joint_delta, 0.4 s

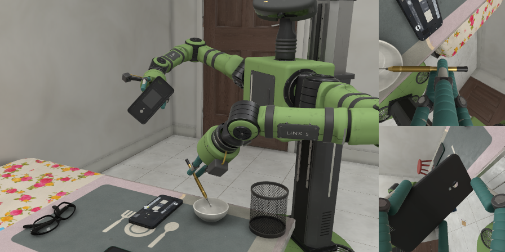R joints 130 66 -132 122 -19 21 -25, 473 -97 208, 35 86 -36, 61 -50 -61, 86. L joints 95 85 -96 120 121 -54 73, 421 223 99, 23 -67 -70, 67 -41 61, 12. Torso joints 391. Camera 683 1007 446, -29 -92 -27, -95 30 0

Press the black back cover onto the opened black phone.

R501500499501500499500498 L477502487500492526480495
